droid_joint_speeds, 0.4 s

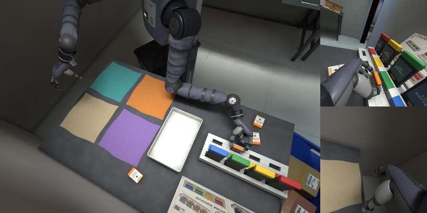R joints 85 13 -91 83 -130 76 -104, 623 20 199, 0 0 -100, 100 0 0, 96, tips 15 -12 123, 21 106 124, 4 106 125, -13 107 122, -28 104 102. L joints 15 4 125 104 43 -61 6, 40 692 64, 72 49 -50, 56 -83 0, 25, tips 15 -19 124, 15 -74 125, 6 -45 63, -10 -43 56, -22 -42 51. Torso joints 742. Base. Camera 425 732 891, -18 -45 -88, -88 48 -6

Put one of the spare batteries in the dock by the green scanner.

[0.00, 0.01, 0.00, 0.01, 0.00, 0.00, 0.00, 0.00, 0.000, 0.000, 0.000, 0.000, 0.000, 0.000, 0.000, 0.000, 0.000, 0.000, 0.000, 0.000, 0.000, 0.000, 0.000, 0.00, 0.00, -0.01, 0.05, -0.02, -0.03, 0.04, 0.90, 0.000, 0.000, 0.000, 0.000, 0.000, 0.000, 0.000, 0.000, 0.000, 0.000, 0.000, 0.000, 0.000, 0.000, 0.000, 0.000, 0.000, 0.000, 0.000]
